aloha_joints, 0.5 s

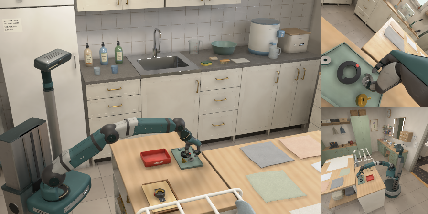R joints -43 51 46 51 3, 592 515 37, -8 -4 -100, 76 65 -9, 17, tips 15 24 124, 15 69 125, 6 44 75. Torso joints 476. Base. Camera 1115 -1051 1104, -38 82 -42, 91 42 0
[-0.746, 0.895, 0.805, 0.884, 0.046, 0.18, 0.015, 0.024, 0.124, 0.015, 0.069, 0.125, 0.006, 0.044, 0.075, 0.476, 0.000, 0.000, 0.000]

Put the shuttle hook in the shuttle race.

[-0.747, 0.891, 0.842, 0.850, 0.047, 0.11, 0.015, 0.030, 0.124, 0.015, 0.065, 0.125, 0.006, 0.044, 0.075, 0.476, 0.000, 0.000, 0.000]
